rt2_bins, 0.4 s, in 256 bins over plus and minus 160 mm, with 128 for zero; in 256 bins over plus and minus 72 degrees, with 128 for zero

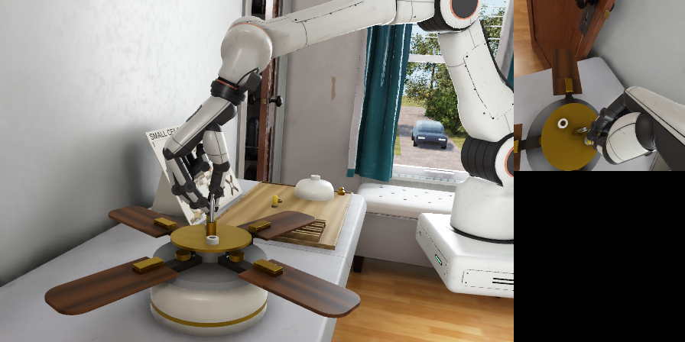R 654 263 180, -26 -6 -96, 94 21 -27, 0, tips 20 63 174, 35 68 176, 8 72 176, -15 61 81, -31 59 73. Base. Camera 497 1046 432, 9 -97 -23, -99 -10 5

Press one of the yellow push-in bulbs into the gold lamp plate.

0 128 128 129 128 128 128 254 129 128 128 128 128 128 128 128 128 128 129 127 127 128 127 128 128 128
